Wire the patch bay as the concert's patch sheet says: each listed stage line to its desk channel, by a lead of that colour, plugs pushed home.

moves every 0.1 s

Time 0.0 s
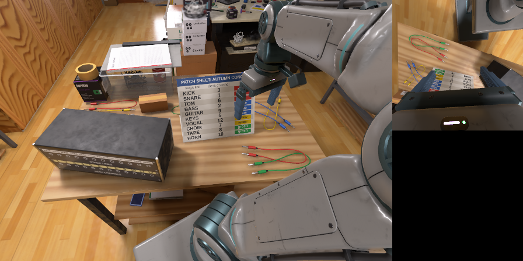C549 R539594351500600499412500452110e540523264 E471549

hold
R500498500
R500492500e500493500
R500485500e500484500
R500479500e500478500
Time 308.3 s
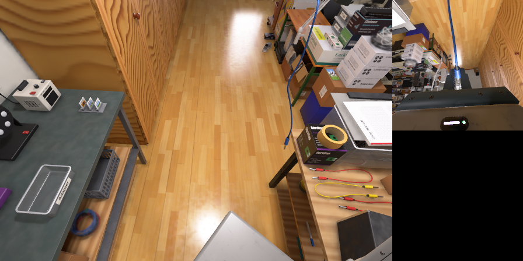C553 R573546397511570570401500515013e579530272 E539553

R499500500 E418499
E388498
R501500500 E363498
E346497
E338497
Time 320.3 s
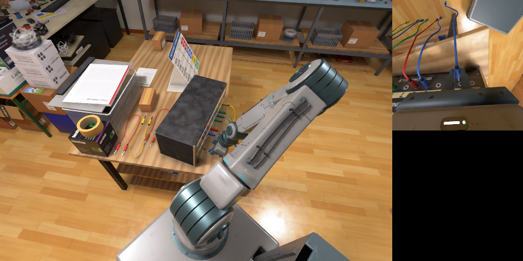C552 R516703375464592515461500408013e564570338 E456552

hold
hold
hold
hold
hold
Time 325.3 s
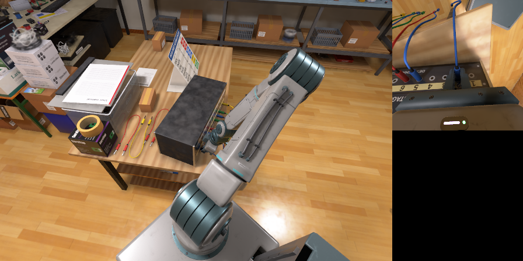C552 R506703378464592515461500408013e554568346 E456552

hold
hold
hold
hold
R497499501500499501510
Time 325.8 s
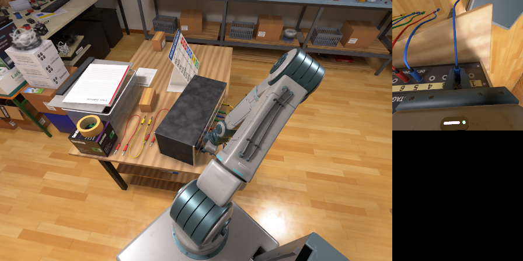C552 R506703378464592515461500408013e554568346 E456552

R499499500
hold
hold
hold
hold
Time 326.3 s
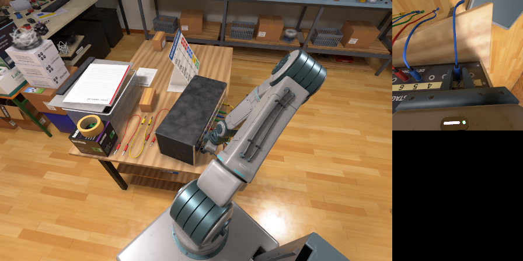C552 R506703378463592515462500408023e556569346 E456552

hold
R502499500
R505494498
R508486497500501500500
R511471496499503498500
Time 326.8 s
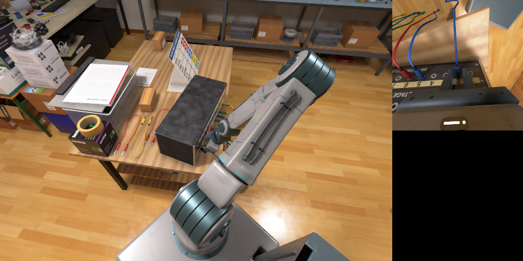C552 R508700378463592515462500408023e558567342 E456552

R511456497498505495503
R503444502496509491500
R492439508493513488503
R482439513492516487500
R475441517492518488500
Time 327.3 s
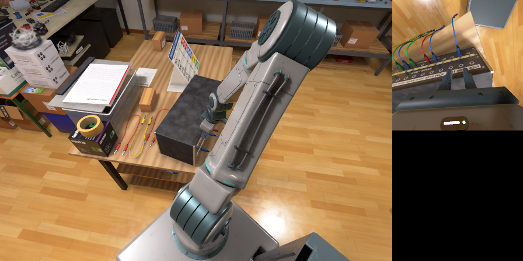C552 R507669381484598511442500419027e538539331 E456552

R466449523493520492500e447472491
R457459528496522496505e458486500
R450474534500522501500
R445485538504522504500
R442494540507522505500
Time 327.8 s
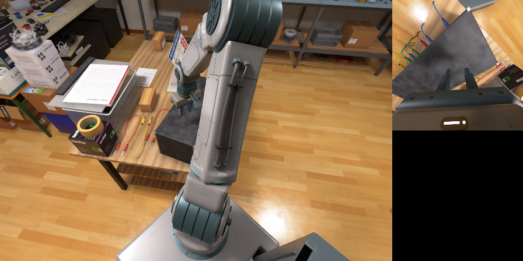C552 R482653398491599514415500448032e514532332 E456552

R441498540509521505504
R441499540510521505500
R443498541511521505500
R443498541511521504500
R444500541511521502504e439518509
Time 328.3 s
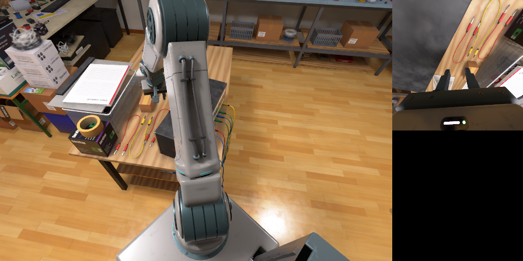C552 R455652417493594532402499480036e488537340 E456552

R445506540511520501500
R449514537511519501500
R458529531509516500500
R469544524507512499500
R483558515505507500500
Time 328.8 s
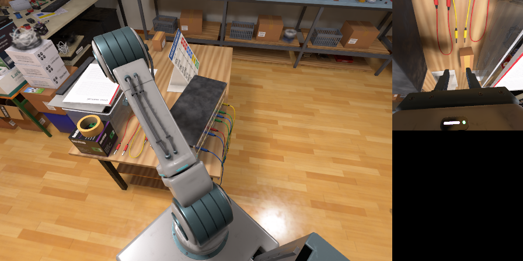C552 R430666436506588548401500512040e457555345 E456552

R493566507503503500500
R499569502
R501569501
R502565500
R502557500
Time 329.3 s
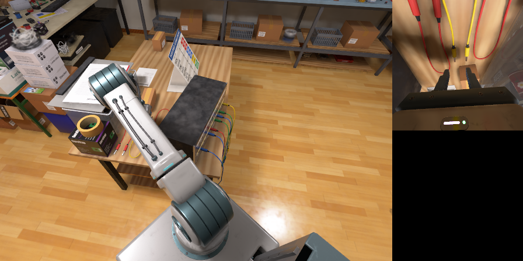C552 R428701436507587549401500514040e442581351 E456552

R502540500
R502525499
R501511500
R501504500
hold
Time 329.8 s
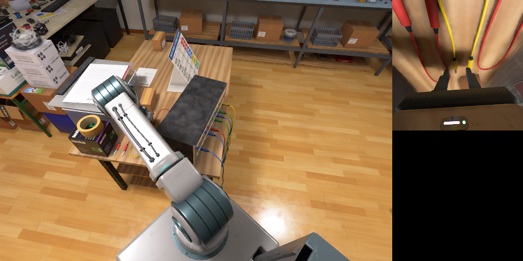C552 R429710437507587550401500514040e439591353 E456552

hold
hold
hold
hold
hold
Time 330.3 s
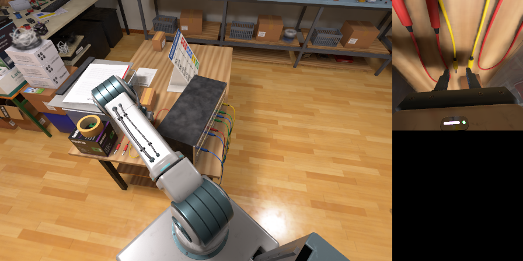C552 R429710437507587550401500514040e439591353 E456552

hold
hold
hold
hold
hold
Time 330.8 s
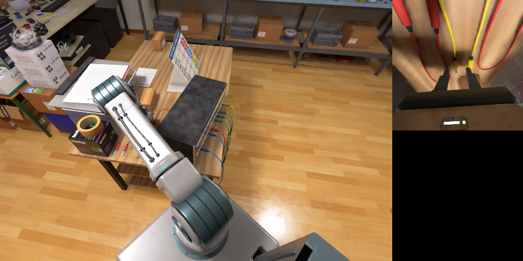C552 R429710437507587550401500514040e439591353 E456552

R500500500500500500495
R501501499500501500500
R501503497500502500500
R502505496500503500494
R502505497
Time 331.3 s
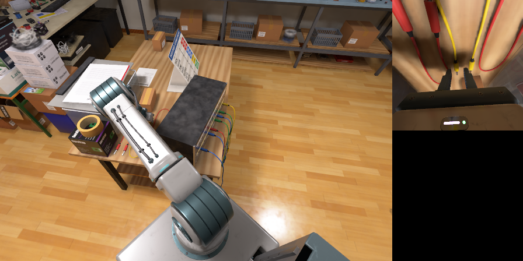C552 R429711436508587549401500516029e438592352 E456552

R502504497500502500500
R502505497500502500500
R501506498
R500506500
R500505500
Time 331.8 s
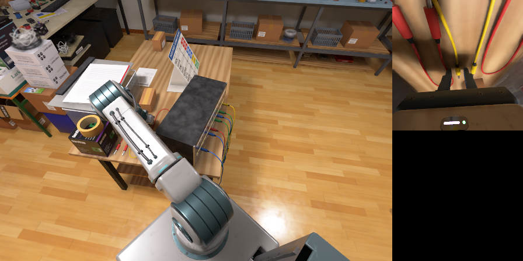C552 R430714435509587549402500519029e437594351 E456552

R500505500
R500505501
R500505503
R501504504
R501504505
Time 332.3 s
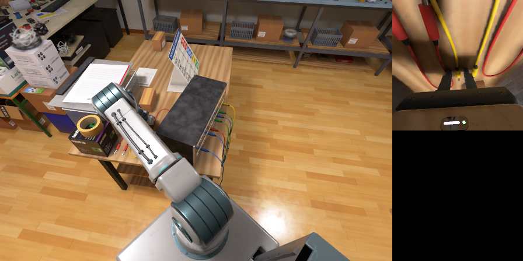C552 R430717436509587549402500518029e437597352 E456552

R501503505
R500500500
hold
hold
hold
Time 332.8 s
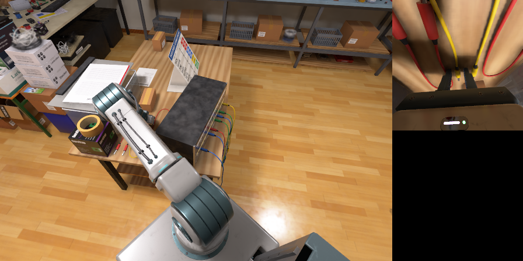C552 R430717436509587549402500518029e437597353 E456552

hold
hold
R501501500
R501502500500501500471
hold
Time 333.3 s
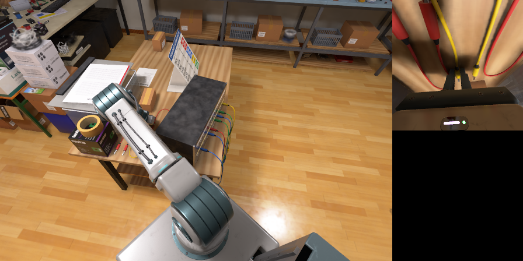C552 R430717436510587549402500519012e437597353 E456552

hold
hold
R499500500
R499493500
R499481500
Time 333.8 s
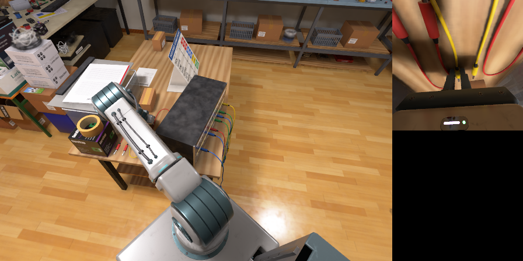C552 R430715436509587549402500519012e437596352 E456552

R500465500
R500455500
R500450500
R501449500
R501449500
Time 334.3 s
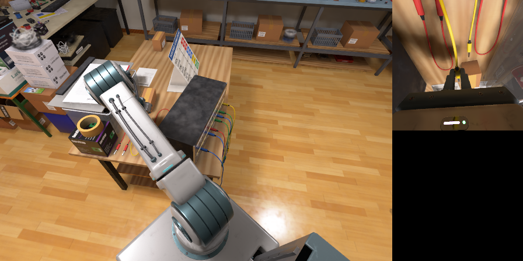C552 R430691436509587549402500519012e442577349 E456552

R501449500
R500449501
R500449500
R500449500e520468491
R501453500
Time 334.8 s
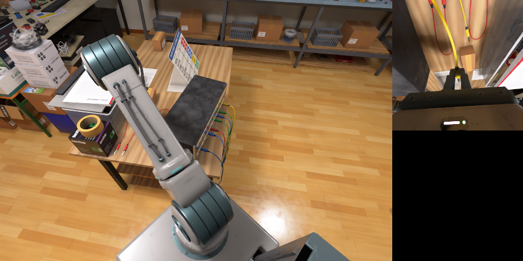C552 R430664436509587549402500519012e450559344 E456552

R501471500
R500490500
hold
hold
hold
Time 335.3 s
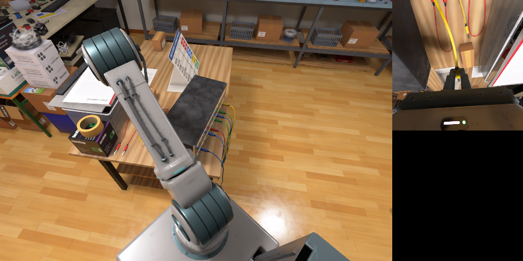C552 R430659436509587549402500519012e453555343 E456552

hold
hold
hold
hold
hold
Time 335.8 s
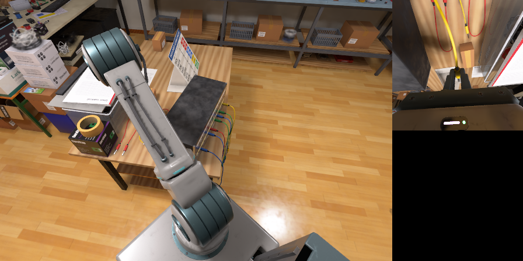C552 R430659436509587549402500519012e453555342 E456552

hold
hold
hold
hold
hold
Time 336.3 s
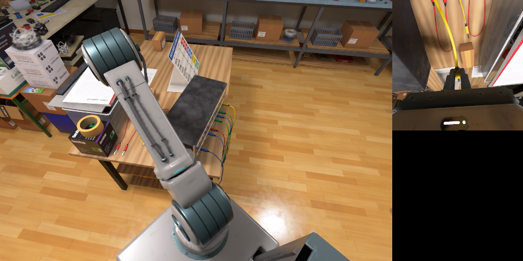C552 R430659436509587549402500519012e453555342 E456552

hold
hold
R499496501500499500500
R499492501501498500500
R499484502502498499500
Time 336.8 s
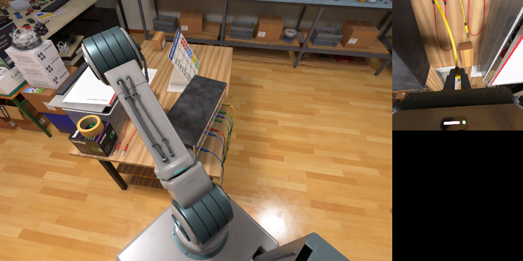C552 R430657436509586550402500518012e454554342 E456552

R498477503503497499500
R496470504503496499500
R497468504504496500500
R497465505505495500500
R496463505505495499500
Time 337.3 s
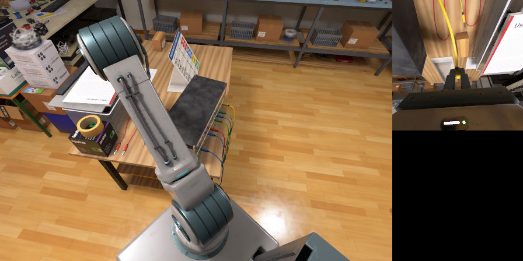C552 R428640439505582557400500510012e457547337 E456552

R495456506505494499500
R494449507506493500500
R494441508507492500500
R493436509508492500500
R492433509509492500500
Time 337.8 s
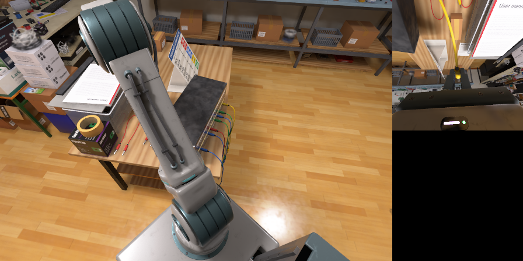C552 R425611443498575566400500496012e464538331 E456552

R492432509509491501500
R492432509508491501500
R492432509508491501500
R492432508509491501500
R493432507509491502500
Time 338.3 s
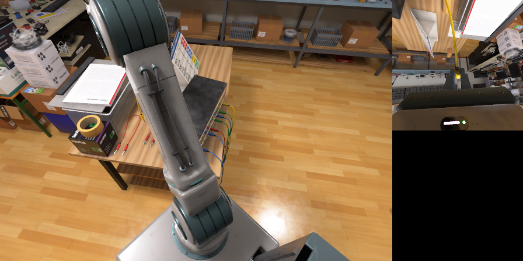C552 R420575447485564576402500480012e472532326 E456552

R495433505508491502500
R498434503508492502500
R501441501507492502500e515496501
R503448500506493502500e514498502
R502456502506494502500
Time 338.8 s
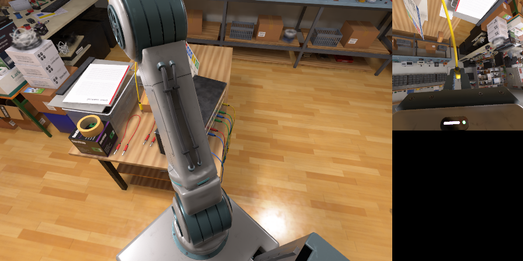C552 R420544449472553580406500466012e479530326 E456552

R499462503505495502500
R497465502504496502500
R500466501504496502500
R504471498504496502500
R507476496503497501500
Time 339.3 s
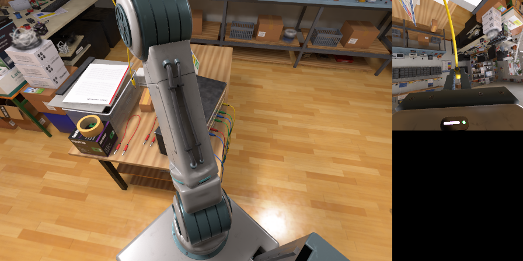C552 R421527449464546581409500459012e481531329 E456552

R506483496502498501500
R504492498
R502497500
hold
hold
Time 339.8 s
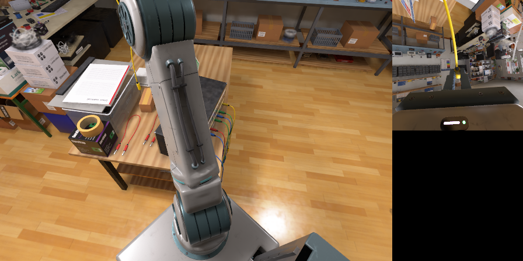C552 R422523448463545581409500458012e482531328 E456552

hold
hold
hold
hold
R501500500
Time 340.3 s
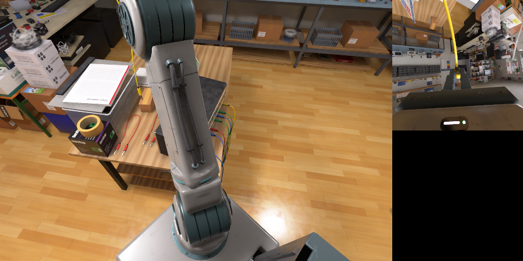C552 R422523448463545581409500458012e482531328 E456552

R504497499
R509494499501499500500
R517492498
R525491498
R532494496
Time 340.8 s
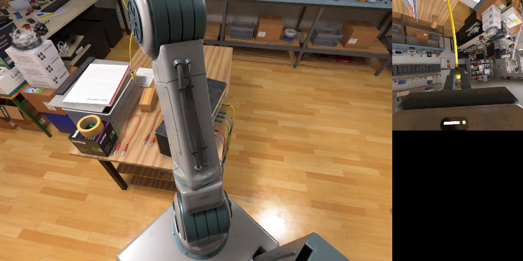C552 R430520447462544581410500457012e486529326 E456552

R537498494
R540499492501501500500
R542497493
R547494496
R555492498500500500500
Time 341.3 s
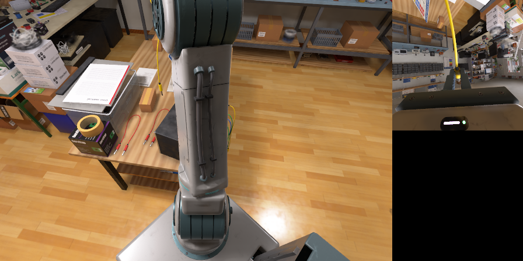C552 R453518444462543582409501458012e497523317 E456552

R566493496
R574495491501501500500
R577497486500502500500
R576500484
R575502484499501500500
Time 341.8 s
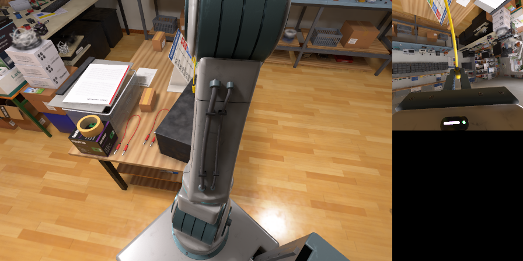C552 R492516438464542583408500460012e506520307 E456552

R575503484500501500500
R573508484499501499500
R567515483498500499500
R558525483497498499500
R550532483497497499500e516502496
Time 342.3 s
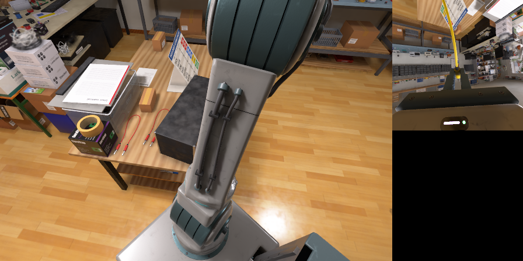C552 R524522429464544582409500459012e513520303 E456552

R542538484496496498500
R537541484496495498500
R532545484495495498500
R530549484495494497500
R524558484494493496500
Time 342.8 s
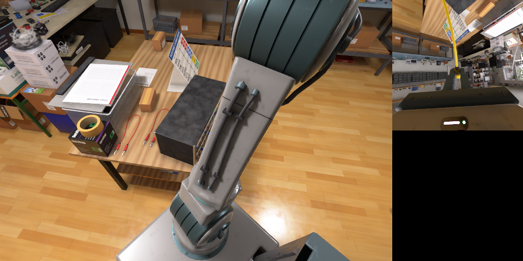C552 R544545420458551575413500451012e520521302 E456552

R516566487493492496500
R507574490493490496500
R500578493493489495500
R498580495493489494500
R496580497493489494500e523513519
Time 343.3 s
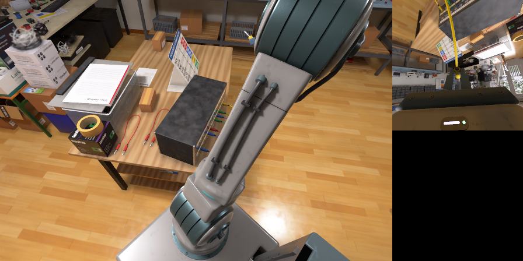C552 R547588415450564558424500435012e529525308 E456552

R497580497493490494500e525517521
R498580497493490493500
R497580498494489493500
R497580498494489493500
R497580498495490493500
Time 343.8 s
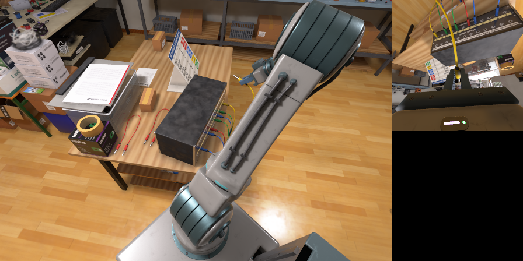C552 R545630414448575540439500421012e542536322 E456552

R496579499495490493500
R494578500495491493500
R491577502496491494500
R489571503497493494500
R489564503498494495500
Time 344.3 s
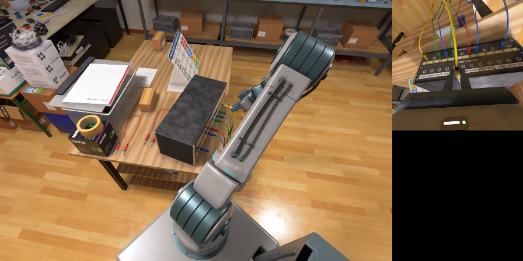C552 R541667414450583527451499413012e550556340 E456552

R491554502498494495500
R495546501498495496500
R496541501499496496500
R493538501499496497500
R491535503499497497500
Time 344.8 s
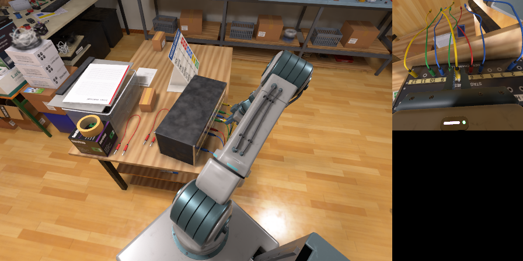C552 R537694415454587519461500408012e552571351 E456552

R489531504
R490522504
R493513502
R497505501
hold
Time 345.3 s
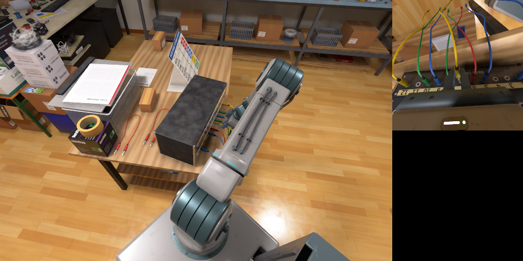C552 R534702417455587519461500408012e551579355 E456552

hold
hold
hold
hold
hold
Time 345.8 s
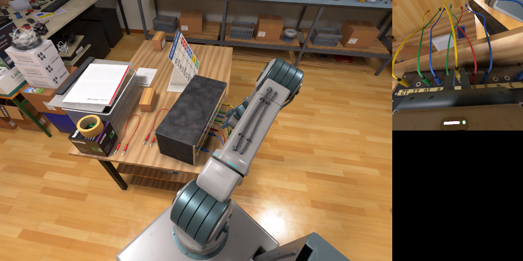C552 R534702417455587519461500408012e551579355 E456552

hold
hold
hold
hold
hold
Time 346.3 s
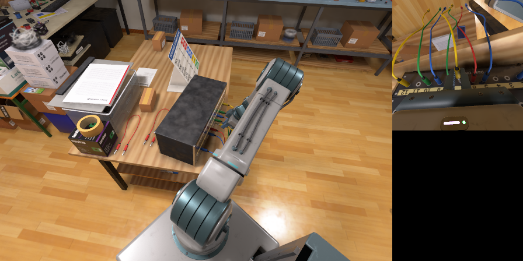C552 R534702417455587519461500408012e551579355 E456552

R499500500
R498501500500499500500
R496501499500498500500
R494502498
R494502498501498501500
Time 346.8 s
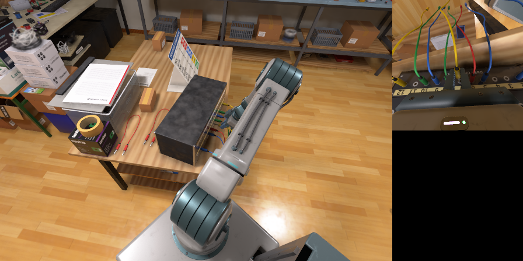C552 R532703416455587518463500407012e551579355 E456552

R494502498
R495501499500498501500
R494500500
R493500501
R492500501
